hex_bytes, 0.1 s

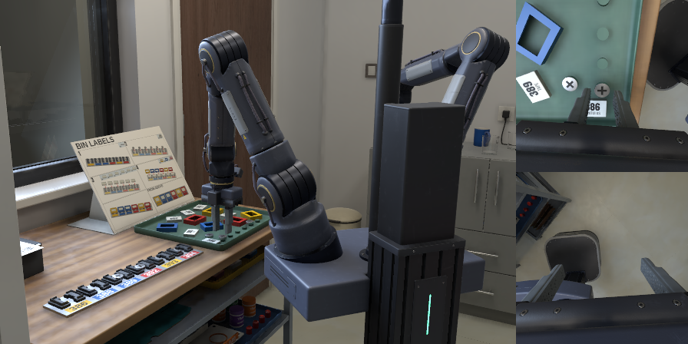R 434 300 1625, 0 100 0, 94 0 34, 110. L -99 479 1418, 0 100 0, 83 0 -56, 32. Base. Camera 523, 0 22 98, 100 0 0

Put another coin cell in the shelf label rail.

8008008008008008000007FC801847800800800B61800800800
